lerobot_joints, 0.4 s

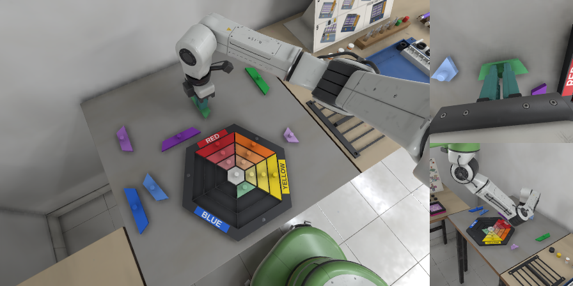R joints 61 48 -80 81 -133 92 119, 802 -102 24, 0 0 -100, -97 23 0, 12. Torso joints 530. Base. Head -45 66. Camera 484 153 608, 29 -29 -91, -71 -71 0
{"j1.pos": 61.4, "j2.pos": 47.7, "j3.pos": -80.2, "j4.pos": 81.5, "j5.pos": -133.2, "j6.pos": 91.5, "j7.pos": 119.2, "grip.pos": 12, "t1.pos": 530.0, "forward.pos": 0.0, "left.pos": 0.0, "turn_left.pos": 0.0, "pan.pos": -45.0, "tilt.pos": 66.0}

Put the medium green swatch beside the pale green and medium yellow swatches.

{"j1.pos": 63.9, "j2.pos": 50.1, "j3.pos": -80.7, "j4.pos": 89.8, "j5.pos": -130.4, "j6.pos": 97.0, "j7.pos": 119.4, "grip.pos": 0, "t1.pos": 530.0, "forward.pos": 0.2, "left.pos": -0.1, "turn_left.pos": 0.0, "pan.pos": -45.0, "tilt.pos": 65.9}
